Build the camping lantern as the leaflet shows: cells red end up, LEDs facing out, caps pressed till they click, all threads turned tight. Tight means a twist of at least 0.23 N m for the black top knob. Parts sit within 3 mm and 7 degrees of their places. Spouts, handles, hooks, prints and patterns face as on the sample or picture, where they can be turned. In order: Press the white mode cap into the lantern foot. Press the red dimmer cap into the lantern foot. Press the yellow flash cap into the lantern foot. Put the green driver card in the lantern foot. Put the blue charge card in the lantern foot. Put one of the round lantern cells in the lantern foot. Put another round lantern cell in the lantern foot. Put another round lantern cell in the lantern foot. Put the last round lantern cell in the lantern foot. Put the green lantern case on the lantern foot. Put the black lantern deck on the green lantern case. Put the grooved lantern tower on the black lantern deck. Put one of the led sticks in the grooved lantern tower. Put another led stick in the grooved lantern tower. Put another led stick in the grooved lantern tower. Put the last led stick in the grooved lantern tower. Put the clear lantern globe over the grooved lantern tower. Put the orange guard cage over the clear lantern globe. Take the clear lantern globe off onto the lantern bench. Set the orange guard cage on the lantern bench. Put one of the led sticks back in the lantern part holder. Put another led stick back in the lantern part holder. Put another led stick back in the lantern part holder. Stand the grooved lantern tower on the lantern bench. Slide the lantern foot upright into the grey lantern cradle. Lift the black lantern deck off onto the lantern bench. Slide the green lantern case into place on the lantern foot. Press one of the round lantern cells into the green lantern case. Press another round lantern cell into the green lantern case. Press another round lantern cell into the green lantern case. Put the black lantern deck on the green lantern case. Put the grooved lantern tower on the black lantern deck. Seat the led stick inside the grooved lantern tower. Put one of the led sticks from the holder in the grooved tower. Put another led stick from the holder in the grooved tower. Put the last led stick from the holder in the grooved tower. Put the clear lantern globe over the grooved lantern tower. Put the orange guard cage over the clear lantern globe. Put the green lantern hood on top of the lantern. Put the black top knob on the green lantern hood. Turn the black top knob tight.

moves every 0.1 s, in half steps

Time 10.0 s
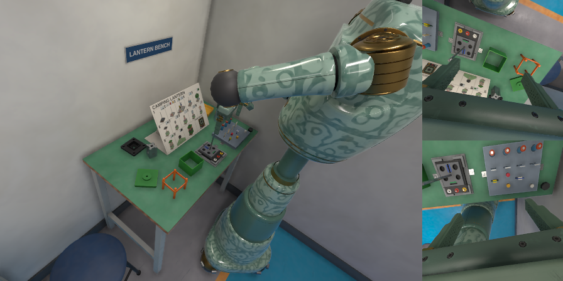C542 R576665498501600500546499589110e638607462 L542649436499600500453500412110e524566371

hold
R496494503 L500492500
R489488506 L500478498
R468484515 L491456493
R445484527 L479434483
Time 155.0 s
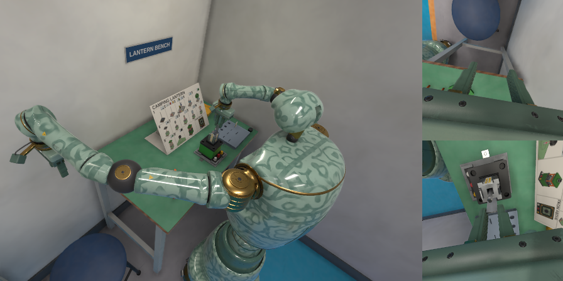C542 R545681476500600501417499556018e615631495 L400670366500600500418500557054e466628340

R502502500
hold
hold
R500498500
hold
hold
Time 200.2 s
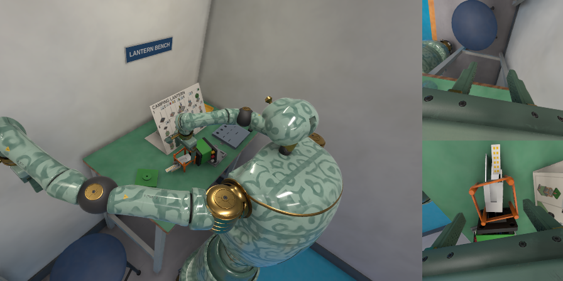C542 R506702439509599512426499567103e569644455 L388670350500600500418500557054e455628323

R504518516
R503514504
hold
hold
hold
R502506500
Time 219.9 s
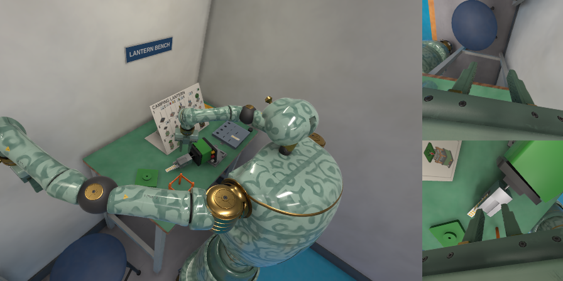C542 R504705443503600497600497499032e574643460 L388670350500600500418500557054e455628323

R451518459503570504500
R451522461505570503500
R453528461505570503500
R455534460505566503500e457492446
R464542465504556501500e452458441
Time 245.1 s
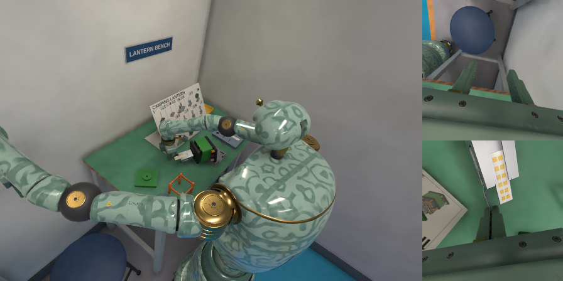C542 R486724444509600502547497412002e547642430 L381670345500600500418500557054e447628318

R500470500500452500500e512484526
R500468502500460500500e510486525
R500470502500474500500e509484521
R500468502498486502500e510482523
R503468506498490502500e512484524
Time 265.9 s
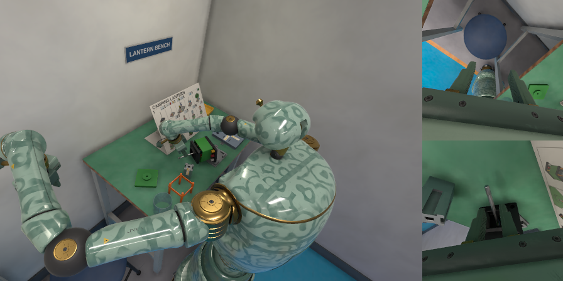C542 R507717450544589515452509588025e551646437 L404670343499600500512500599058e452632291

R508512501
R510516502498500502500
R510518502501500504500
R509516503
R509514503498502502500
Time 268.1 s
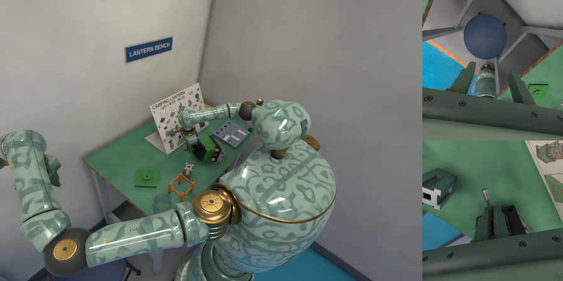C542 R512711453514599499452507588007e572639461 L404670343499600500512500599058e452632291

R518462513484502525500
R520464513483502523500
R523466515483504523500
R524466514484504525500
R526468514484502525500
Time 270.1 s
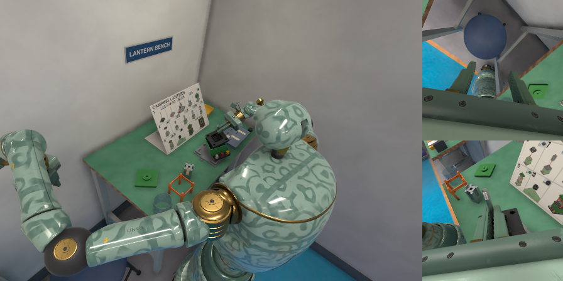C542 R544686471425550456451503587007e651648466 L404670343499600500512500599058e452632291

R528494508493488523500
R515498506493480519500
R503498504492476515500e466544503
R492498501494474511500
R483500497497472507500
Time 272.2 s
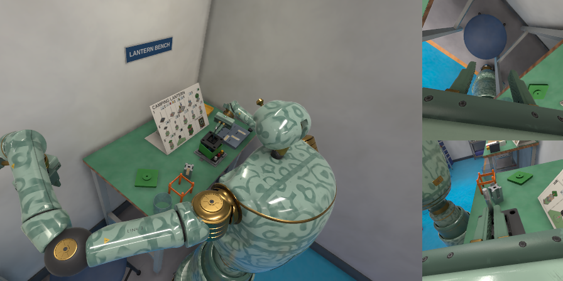C542 R542692470451532419414500552007e618674462 L404670343499600500512500599058e452632291

R500506498
R502502500
hold
R502502498500500500500
hold
R502502498500500500540
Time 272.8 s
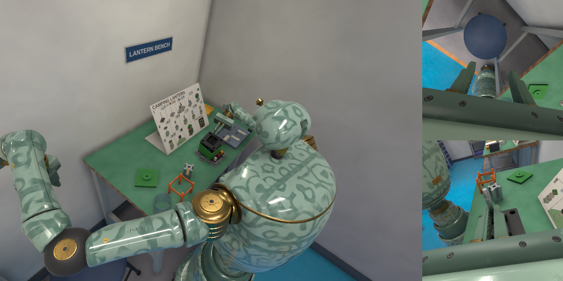C542 R541693470451531419414500552007e618674462 L404670343499600500512500599058e452632291

R502502498500500500540
R502502498500500500540
R500500500500500500521
hold
hold
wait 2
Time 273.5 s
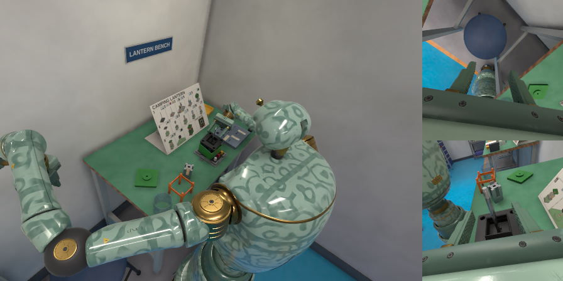C542 R541693470451531419414500552067e618674462 L404670343499600500512500599058e452632291

R502500500506500497500
R502504500513502494500
R500508500524502488500
R500510500536502482500
R502512502545502479500
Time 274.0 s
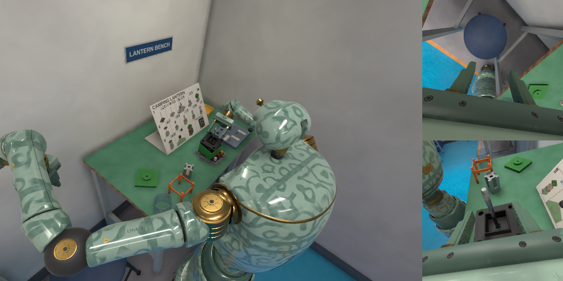C542 R541695470454549426415499553067e621673462 L404670343499600500512500599058e452632291

R504514501549504476500
R505512503547504477500
R503510504541502479500
R503506504528502486500
R502504502517502491500
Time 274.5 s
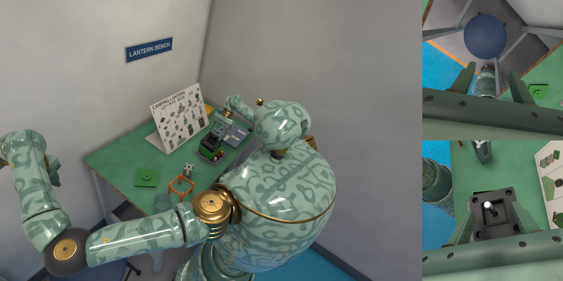C542 R542698471465581453416495554067e624670464 L404670343499600500512500599058e452632291

hold
R500500500502500500500
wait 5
R500500498
hold
hold
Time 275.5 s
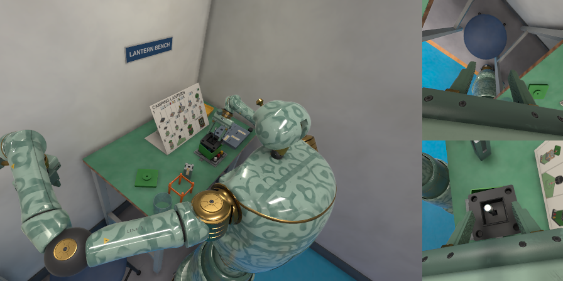C542 R542698471466583456416494554067e624670464 L404670343499600500512500599058e452632291

hold
R500506500
R500516502
R502520502500498498500
R502516502
R502510502
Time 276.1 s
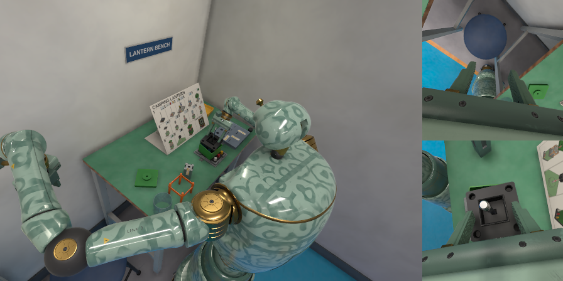C542 R542702472467583456415495553067e623671464 L404670343499600500512500599058e452632291

hold
hold
R500498500502500500478
hold
hold
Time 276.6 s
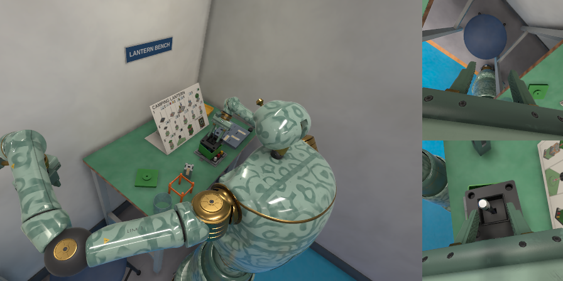C542 R542703472468584456415495553049e623671463 L404670343499600500512500599058e452632291

hold
R500498498500500500493
R500498498500500500504
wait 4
R502492500490500504500
R502484502483500505500
R503476504482502503500
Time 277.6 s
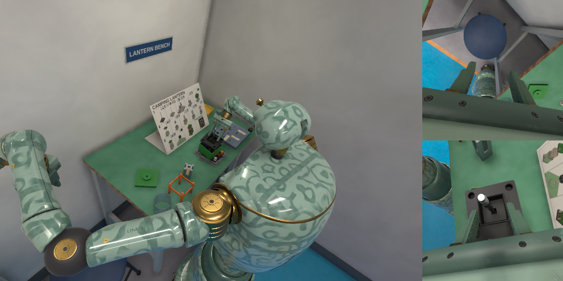C542 R542700472466580450416498553049e623671464 L404670343499600500512500599058e452632291

R503468504486502502500
R502452502492500501500
R502438500e496474515
R502428498
R502426500
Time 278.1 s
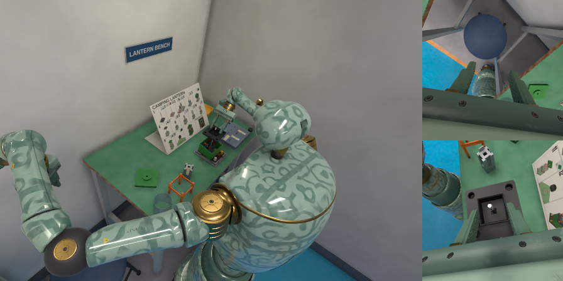C542 R543685473465577446416500554049e622664467 L404670343499600500512500599058e452632291

R500426500498500500500
R500428500
R500436498
R499448494
R490474475500504500500
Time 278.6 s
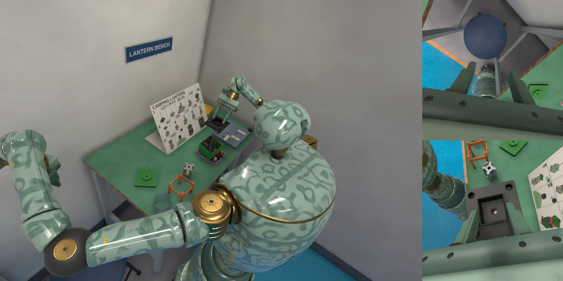C542 R542668472465576446416500554049e622654472 L404670343499600500512500599058e452632291

R478498451500510500500
R461514433500524500500e498540486
R442520428500540500500
R424524439500554500500
R412526455500564500500
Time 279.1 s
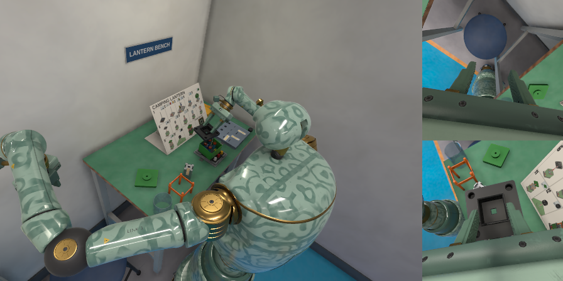C542 R527673456449577462440500580049e620662468 L404670343499600500512500599058e452632291

R412530465500570502500
R421532472502572502500e456538476
R429536474502572502500e449540473
R440544477502566502500e449540469
R457558482500550502500
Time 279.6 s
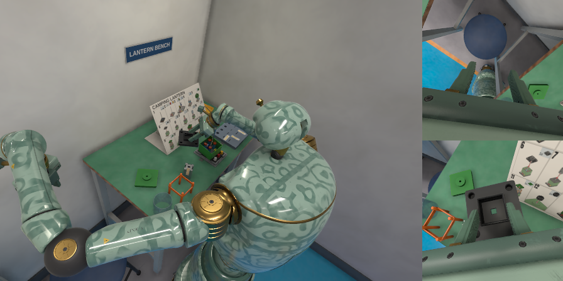C542 R508683449436577497494499600049e607673462 L404670343499600500512500599058e452632291

R476574491500532500500
R491592497500514500500
R498606500
R500610500
R502606500
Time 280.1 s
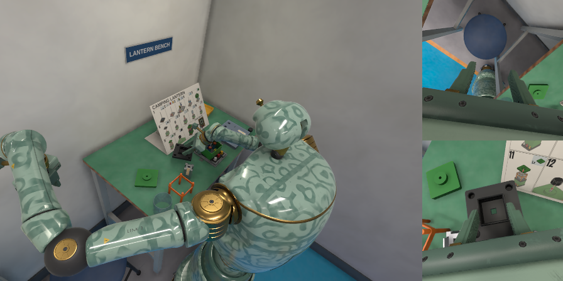C542 R505710448436577505508500600049e609685453 L404670343499600500512500599058e452632291

R502588500
R502566502
R502542502
R502522500500502500500
R502508500
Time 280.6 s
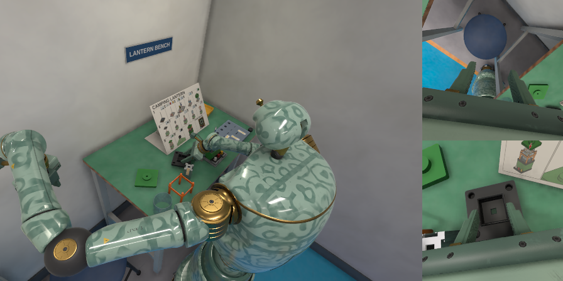C542 R505724448436577506508499600049e612690448 L404670343499600500512500599058e452632291

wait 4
R500498502
hold
hold
hold
R502504500
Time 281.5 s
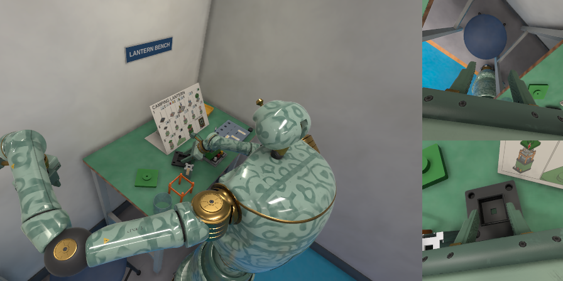C542 R505723448436577506508499600049e612690448 L404670343499600500512500599058e452632291

R500508500
R500510500
R500510500
hold
hold
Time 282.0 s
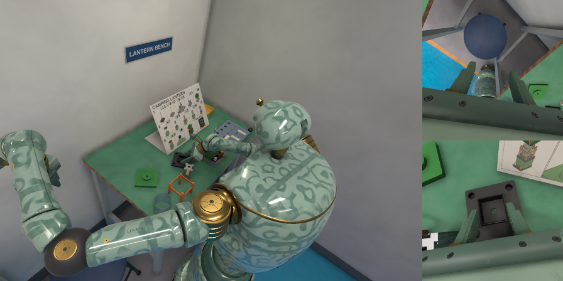C542 R505726448436577506508499600049e612690447 L404670343499600500512500599058e452632291

hold
R502502498500500500513
hold
hold
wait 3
R500486500
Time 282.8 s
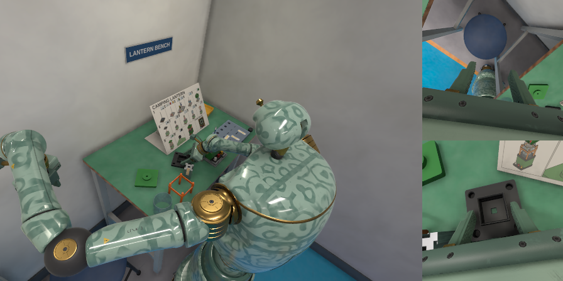C542 R505726448436577506508499600062e612690447 L404670343499600500512500599058e452632291

R500470500
R500448500
R502430500
R510428496
R519432489502504500540
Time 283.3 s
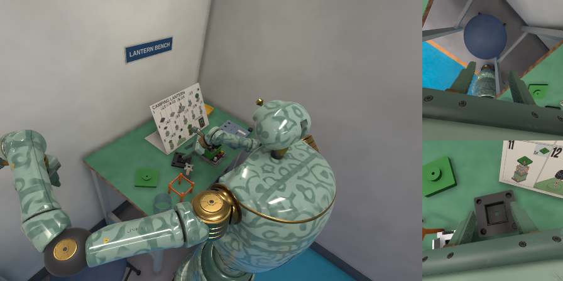C542 R505713448436577506508499600062e611687451 L404670343499600500512500599058e452632291

R541444475502512498540
R564454466504520497539
R582466467506528497500
R594476479506534497500
R594486508505540495500
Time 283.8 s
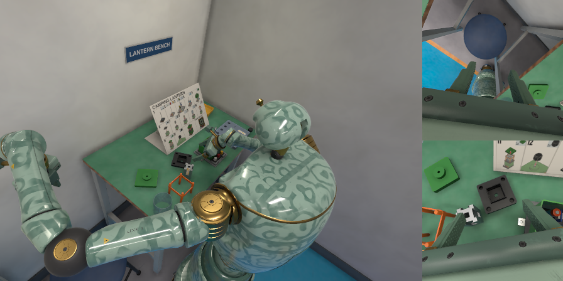C542 R523700441440577522529495596102e618687451 L404670343499600500512500599058e452632291

R589492537505544495500
R573500568505542495500
R556506586505538495500
R538510589503530495500
R524514579501522496500
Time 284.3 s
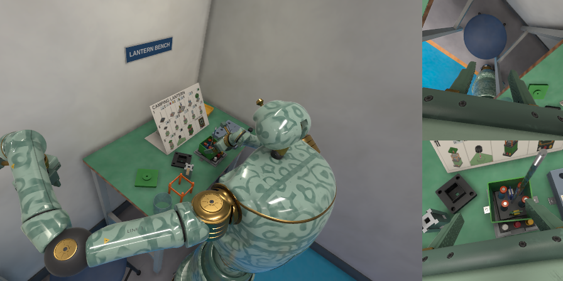C542 R541700458455578544560490579110e630685452 L404670343499600500512500599058e452632291

R512518555501514496500
R507520529502508498500
R504518510
R500512502
hold
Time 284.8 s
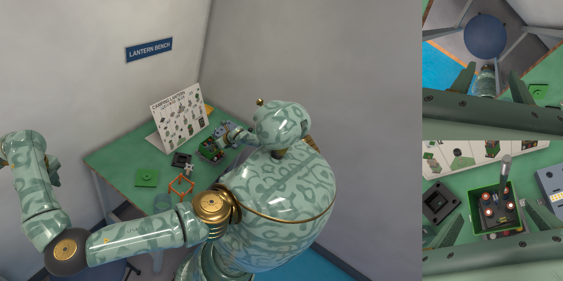C542 R543704466460578548565488575110e633684452 L404670343499600500512500599058e452632291

hold
hold
hold
R502510500
R502522502
R501534504
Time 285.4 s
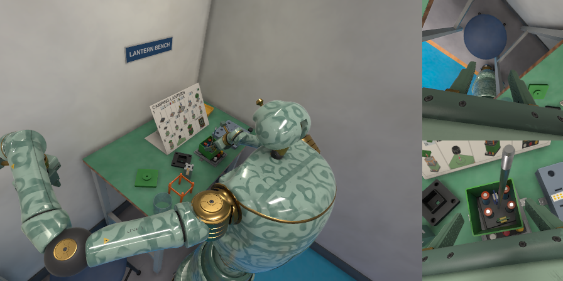C542 R543707466460578548565488575110e634684451 L404670343499600500512500599058e452632291

R501538504
R503534504
R502526502
R502514502
R502504500
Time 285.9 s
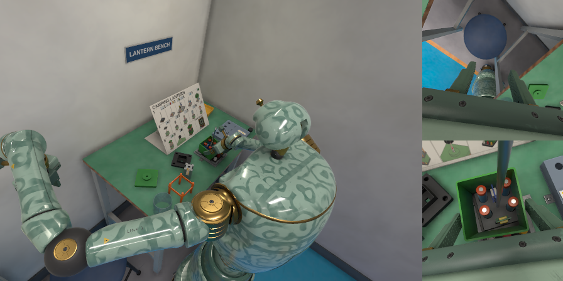C542 R543715467460578548565488575110e636685450 L404670343499600500512500599058e452632291

hold
R500500500498500500482
hold
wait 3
R502498500500500500496
hold
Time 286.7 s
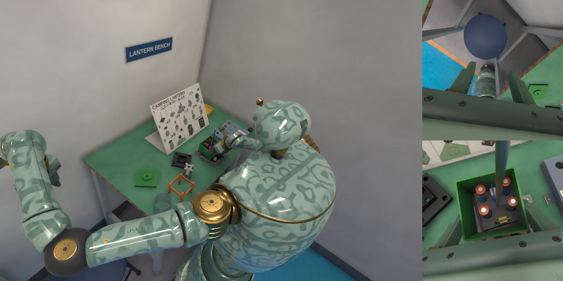C542 R543715467460578547565489575095e636685450 L404670343499600500512500599058e452632291

hold
hold
R500496502494498501500
R501492506488496502500
R502488510484494502500
R502488512484492502500
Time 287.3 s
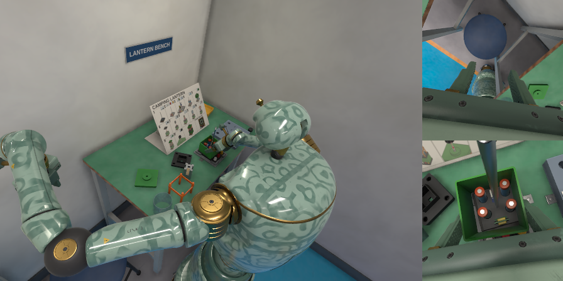C542 R543714469457581540563495577095e638682452 L404670343499600500512500599058e452632291

R504492512490488502500
R506494511498488500500
R503496508500492500500
hold
hold
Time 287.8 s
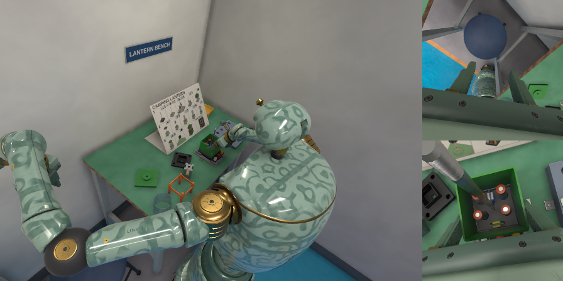C542 R544713471454583533557499582095e641678454 L404670343499600500512500599058e452632291

hold
R500506500
R500510500
R502514500
R502516500
R500514500
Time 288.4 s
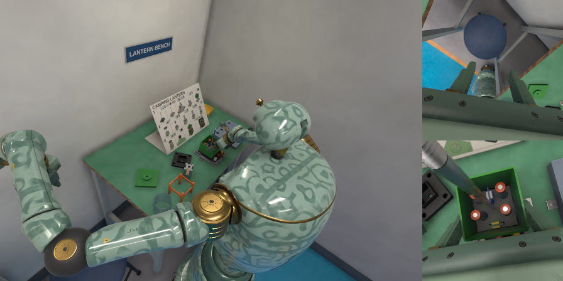C542 R544716471454583533557499582095e641679453 L404670343499600500512500599058e452632291

R500512498
hold
hold
R502506500500500500511
hold
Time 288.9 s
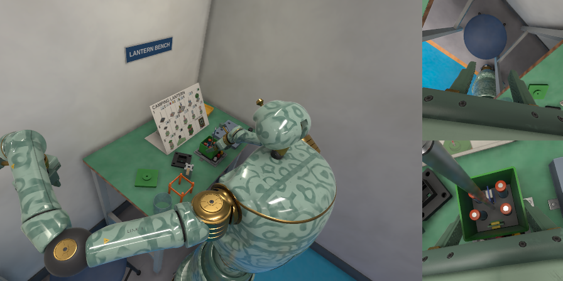C542 R544717471454583532557499582105e641680453 L404670343499600500512500599058e452632291

hold
R500498500
hold
R500498500
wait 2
R500486500
R500470500
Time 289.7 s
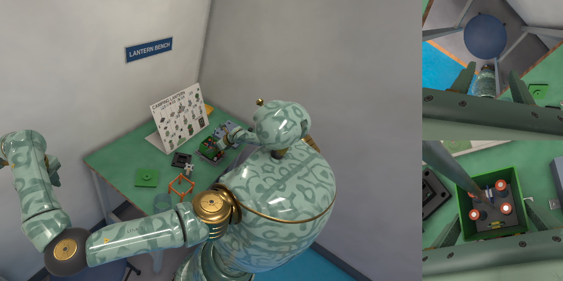C542 R544717471454583532557499582106e641679453 L404670343499600500512500599058e452632291

R502444500
R502424500
R501416504495506493500
R499424508490514485500
R498444512480524475500
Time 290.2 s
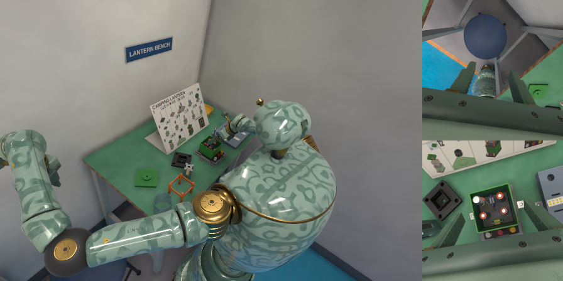C542 R544698472460586532561500579106e635673461 L404670343499600500512500599058e452632291

R497468517470534464500
R495484517464540463500
R494496515460542466500
R494506513457542468500
R492514511455540473500
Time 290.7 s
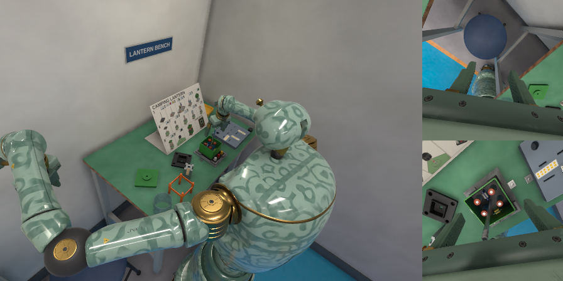C542 R543694476496600506585500552106e615658470 L404670343499600500512500599058e452632291

R491530509456536478500
R491542507461532484500
R495546505474522490500
R498544502487512496460
R500530500496504499460e494524489
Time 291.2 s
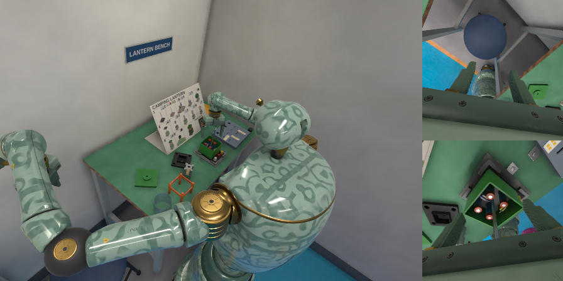C542 R541705478508597476596500529088e605658469 L404670343499600500512500599058e452632291

R500516498500500500460
R500506500502500502460
R500502500502500502460
R502498500500500500474
hold
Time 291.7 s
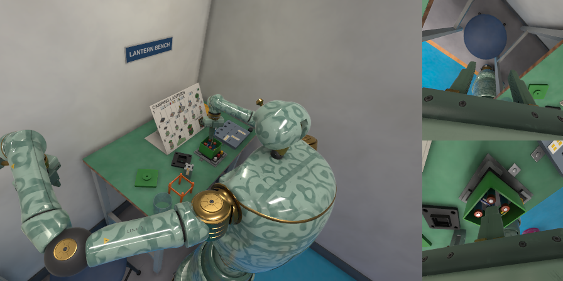C542 R540707478507597476596500529000e605660468 L404670343499600500512500599058e452632291

hold
R500506500
R500512500
R502516500502500500500
R502518500
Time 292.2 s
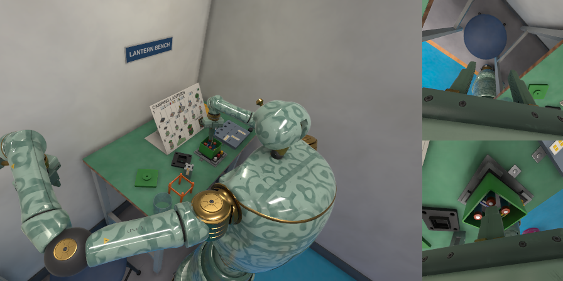C542 R541709478508597476596500529000e605661468 L404670343499600500512500599058e452632291

R500518498
R502516498
R504520497
R504524499
R504526499
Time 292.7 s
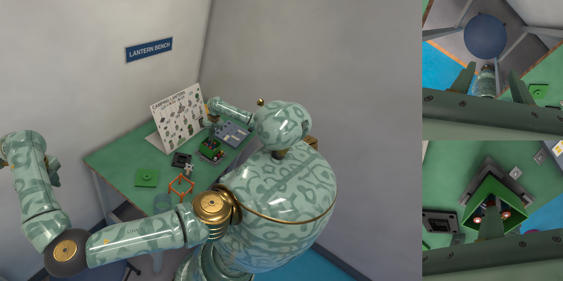C542 R541711478507597477596500529000e605663467 L404670343499600500512500599058e452632291

hold
hold
R504512499
R504498499
R502484500
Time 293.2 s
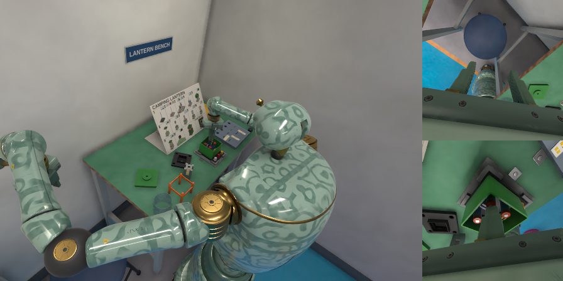C542 R541711478508597476596500529000e605662468 L404671343499600500512500599058e452632291

R502474500
R502478498
hold
hold
hold
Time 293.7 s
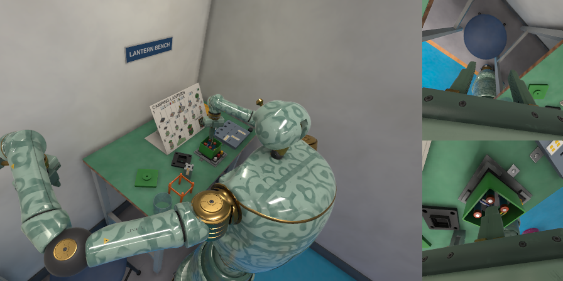C542 R541707478508597476596500529000e605660469 L404670343499600500512500599058e452632291

R500506500
R500512498
R500516498498500500500
R500518498
R502518500
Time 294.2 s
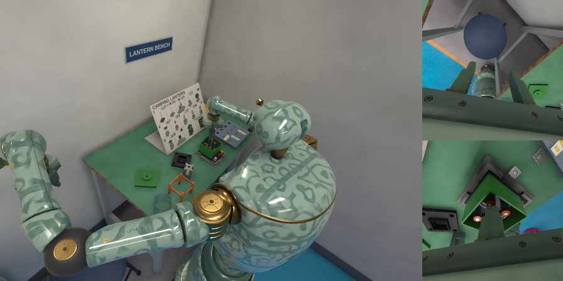C542 R541711478508597475596500529000e605662468 L404670343499600500512500599058e452632291

R502516502
R506520501
R506524501
R506524501
hold
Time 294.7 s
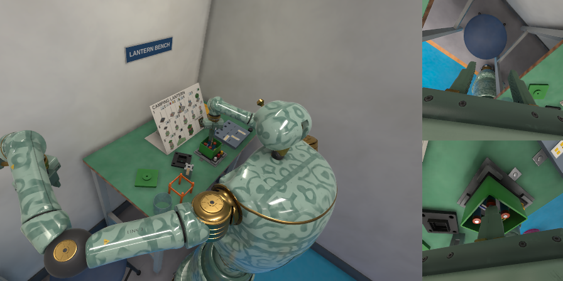C542 R541711479507597476596501529000e605662468 L404670343499600500512500599058e452632291

hold
R504510499e499510496
R504498501
R502484502
R502474500
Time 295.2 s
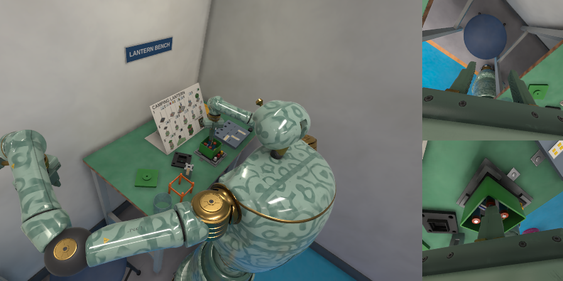C542 R541710479508597475596500529000e605662468 L404671343499600500512500599058e452632291

R502480498
hold
hold
hold
R507492505498502500500
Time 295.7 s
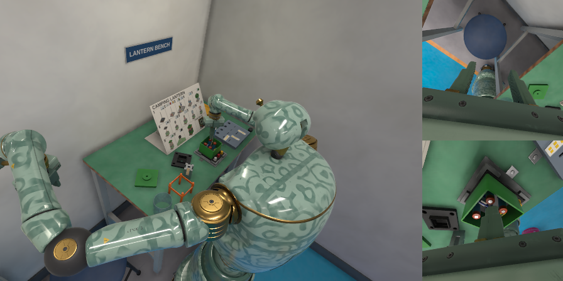C542 R541708479508597475596500529000e606660469 L404670343499600500512500599058e452632291

R516484512496506499500
R533484519490512498500
R543488520483520495500
R532492495479526495500
R513498464477526497500
